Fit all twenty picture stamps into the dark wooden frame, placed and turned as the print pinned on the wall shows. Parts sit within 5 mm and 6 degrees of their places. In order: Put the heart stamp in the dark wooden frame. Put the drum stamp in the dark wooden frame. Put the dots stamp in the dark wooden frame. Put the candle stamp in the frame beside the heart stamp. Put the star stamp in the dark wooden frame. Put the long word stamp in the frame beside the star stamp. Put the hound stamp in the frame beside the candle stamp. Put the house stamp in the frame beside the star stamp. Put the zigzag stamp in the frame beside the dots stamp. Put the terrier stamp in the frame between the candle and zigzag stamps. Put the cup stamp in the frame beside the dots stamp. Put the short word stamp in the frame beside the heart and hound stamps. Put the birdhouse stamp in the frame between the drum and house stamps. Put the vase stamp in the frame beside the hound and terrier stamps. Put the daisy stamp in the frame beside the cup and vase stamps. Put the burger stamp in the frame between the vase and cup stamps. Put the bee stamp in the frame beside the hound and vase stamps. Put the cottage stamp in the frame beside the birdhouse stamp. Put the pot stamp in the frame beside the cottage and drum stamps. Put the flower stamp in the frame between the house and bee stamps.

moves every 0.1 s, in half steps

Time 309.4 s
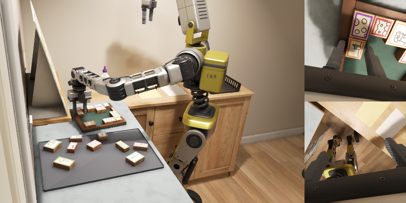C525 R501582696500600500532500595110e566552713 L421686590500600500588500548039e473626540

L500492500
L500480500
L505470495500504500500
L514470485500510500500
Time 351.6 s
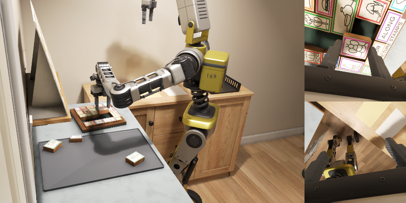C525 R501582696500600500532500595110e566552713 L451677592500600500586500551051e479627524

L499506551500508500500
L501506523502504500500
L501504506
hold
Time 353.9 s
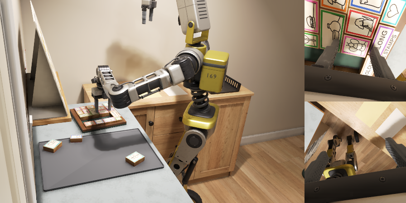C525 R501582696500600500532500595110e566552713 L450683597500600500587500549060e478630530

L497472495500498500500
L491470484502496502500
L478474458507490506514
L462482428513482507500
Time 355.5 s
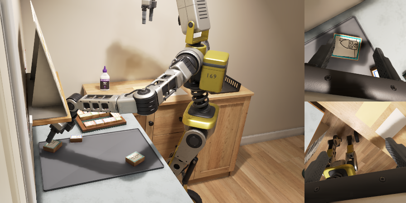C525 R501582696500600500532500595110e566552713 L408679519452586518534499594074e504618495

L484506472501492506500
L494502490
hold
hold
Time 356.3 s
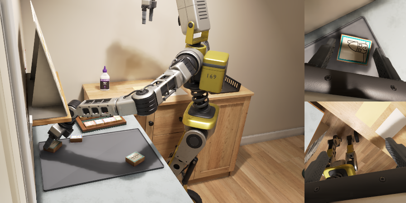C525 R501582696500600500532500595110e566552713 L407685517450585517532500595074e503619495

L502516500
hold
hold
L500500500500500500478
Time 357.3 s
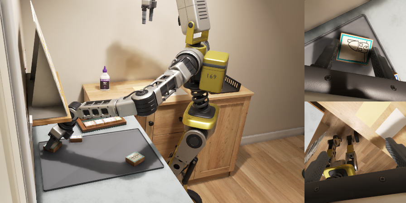C525 R501582696500600500532500595110e566552713 L407686517450585517532500595061e503620495

L500466502
L503460507
L507464514500504500500
L521472537500514500500
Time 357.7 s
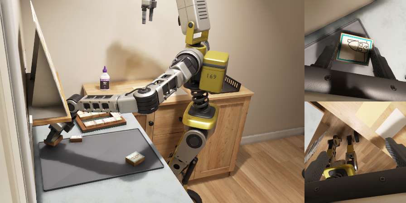C525 R501582696500600500532500595110e566552713 L408678520450585518534500594061e504617494

L533480564502524500500
L548490590502530500500
L558498609500536500500
L561500615500540500500
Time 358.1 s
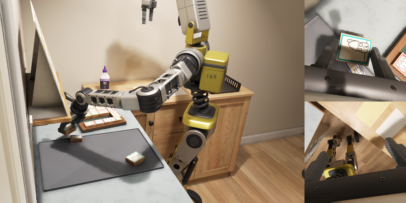C525 R501582696500600500532500595110e566552713 L420676540456585529556501583061e507615492

L561500617500542498500
L563500618500540498500
L561502615500540500500
L556504608502538500500
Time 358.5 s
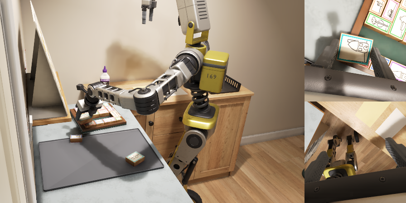C525 R501582696500600500532500595110e566552713 L433676566467585541579501562061e504617494

L551504597502534500500
L538506570500524500500
L521506543500514500500e483508515
L510506521
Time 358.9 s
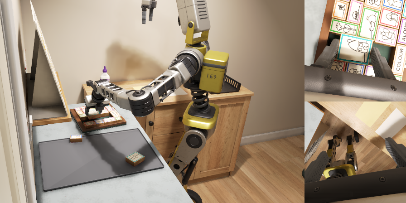C525 R501582696500600500532500595110e566552713 L441677579474585546587500549061e500621498

L503504505500502498500
hold
L500500500500500500500
L500500500
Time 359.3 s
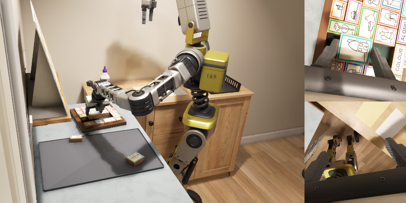C525 R501582696500600500532500595110e566552713 L441678580475585546588500548061e500622498

hold
hold
L498502498
L498506498
L500514498
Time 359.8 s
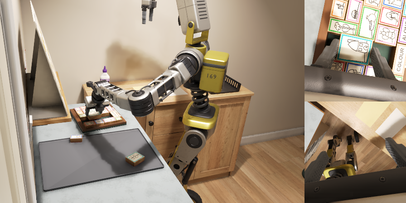C525 R501582696500600500532500595110e566552713 L441679579475585546588500548061e500622498

L502520500
L500522500
L500522500
L500518500
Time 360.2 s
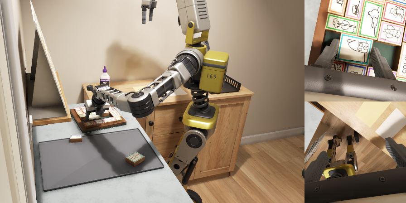C525 R501582696500600500532500595110e566552713 L441684579475585546588500548061e500623499

L500510500
L500504500
hold
hold
L500500500500500500510
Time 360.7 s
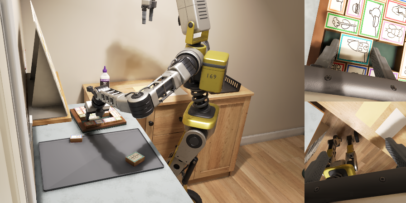C525 R501582696500600500532500595110e566552713 L441685579475585546588500548061e500624499

L500500500500500500509
hold
hold
L500498500
L500486500
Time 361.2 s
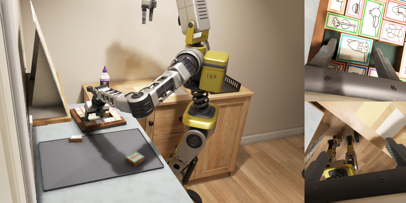C525 R501582696500600500532500595110e566552713 L441685579475585546588500548070e500624499

L500474498
L498470489496492499500
L493472476493482496473
L487478454488464489500
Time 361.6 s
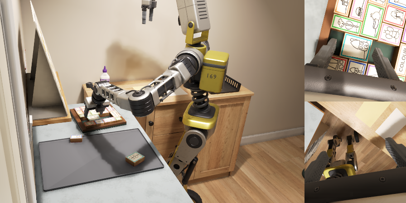C525 R501582696500600500532500595110e566552713 L440679577473586542584500554060e500621498

L482486431483444484500
L478494413480430477500
L476500403480424471500
L476506401484422468500
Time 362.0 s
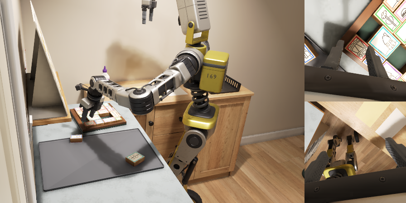C525 R501582696500600500532500595110e566552713 L435677559474595515548499588043e499619498

L476512403489422467500
L479516409493426468500
L481518418496434471500
L486514442498452479500
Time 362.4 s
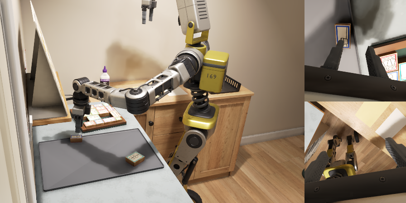C525 R501582696500600500532500595110e566552713 L430680539494600500494499600043e495621501

L491508465501472488500
L496502483501488494500
hold
hold
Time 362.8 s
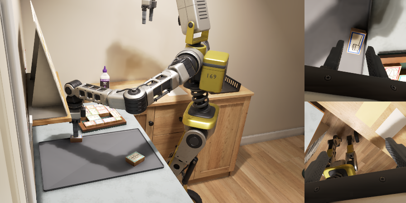C525 R501582696500600500532500595110e566552713 L429681534501600500481500598043e494622503

hold
L500512502
L500522502
L500524500
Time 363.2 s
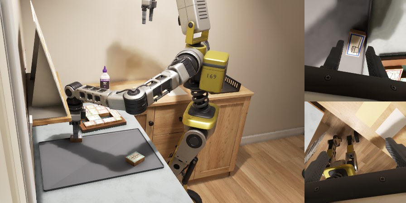C525 R501582696500600500532500595110e566552713 L429684534500600500481500598043e494622503

L500520500500498500500
hold
L500502500
hold
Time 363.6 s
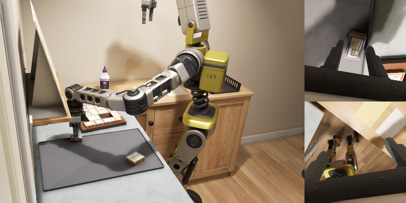C525 R501582696500600500532500595110e566552713 L429686534500600500480500598043e494623503

L502500500500500500478
hold
L500500500
hold
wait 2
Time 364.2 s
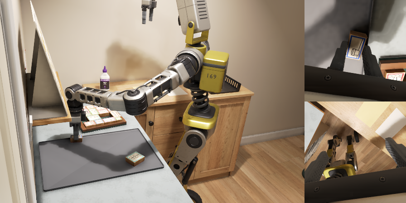C525 R501582696500600500532500595110e566552713 L429686534500600500480500598030e494623503

L500484500
L500466500
L499460504500504502500
L501466513500512500500
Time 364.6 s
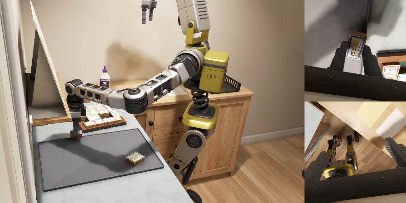C525 R501582696500600500532500595110e566552713 L429679535500600500482500598030e494621503

L502474531500528500500
L502482549500546500500
L501492570498566500500
L502498584500580500500e468504534
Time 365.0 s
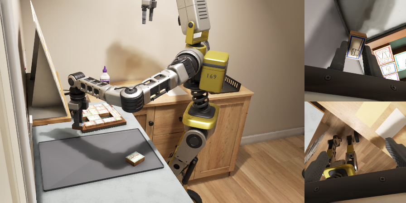C525 R501582696500600500532500595110e566552713 L430676547500600500523500597030e491622506

L503500591500584500500
L503500589500582500500
L504504585500578500500
L502506576500572500500
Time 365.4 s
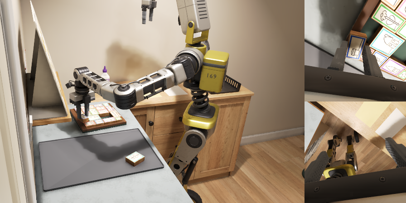C525 R501582696500600500532500595110e566552713 L431677566500600500575500566030e484624515

L503506554500552500500
L502506531502530500500
L501506515502514500500
L499506504
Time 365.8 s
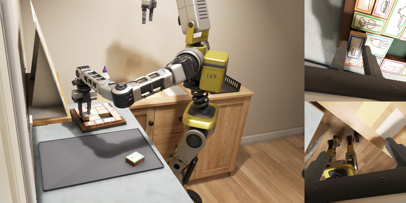C525 R501582696500600500532500595110e566552713 L431678573500600500587500549030e481625520

hold
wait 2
L502502500
L502506500
L500512500
